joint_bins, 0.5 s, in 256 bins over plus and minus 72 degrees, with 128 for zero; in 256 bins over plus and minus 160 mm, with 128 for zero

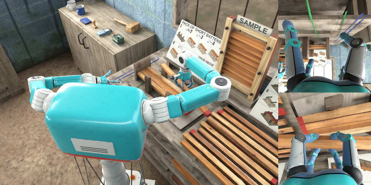R joints 59 76 -57 104 89 -88 49, 444 -382 1011, 0 0 -100, 99 -15 0, 41, tips 0 -29 122, 28 0 122, 0 26 121, -25 0 121. L joints 50 49 -68 112 31 -41 -2, 496 94 931, 56 -53 -64, 16 82 -54, 100, tips 0 57 123, 90 0 114, 0 -57 123, -90 0 114. Torso joints 512. Base. Camera -686 -356 2093, 69 16 -71, 16 -98 -6

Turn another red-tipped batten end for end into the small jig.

140 92 121 85 117 126 103 53 128 128 128 128 129 128 128 127 128 128 129 128 128 128 128 128 128 128 128 202 128 128 128 128 128 128 128 128 128 128 128 128 129 128 128 128
